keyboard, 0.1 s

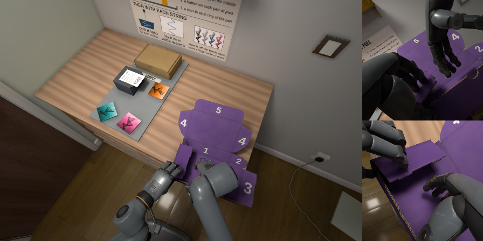R 63 697 81, -2 92 -40, -10 39 91, 96, tips 17 -17 118, 30 113 118, 6 116 118, -19 114 117. L -46 705 107, 39 82 42, -44 56 -70, 44, tips 17 -18 123, 27 -81 125, 6 -76 124, -15 -72 121. Base. Camera 1636, -3 89 45, 100 3 0

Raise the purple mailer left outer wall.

R> d19 r1 w7 i2 e2 j2 index -1 -3 2 middle 0 -3 2 ring 1 -3 1 L> x2
